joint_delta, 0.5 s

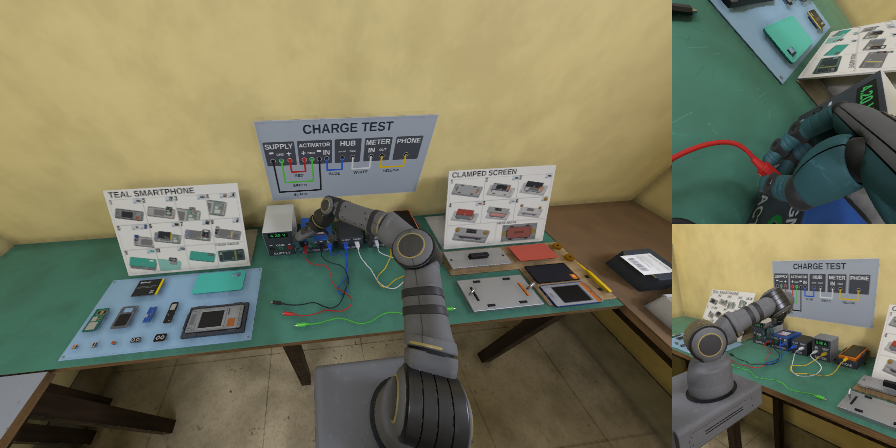R joints -161 -70 -119 66 -24 54 -70, 559 210 47, 3 0 -100, 0 100 0, 6, tips 13 29 104, 21 48 105, 6 48 105. Torso joints 513. Base. Head -6 44. Camera 22 150 689, 71 -7 -70, -10 -99 0

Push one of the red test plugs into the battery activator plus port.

R469472500422503551485494t503527487i496486494m499487493 B500500500
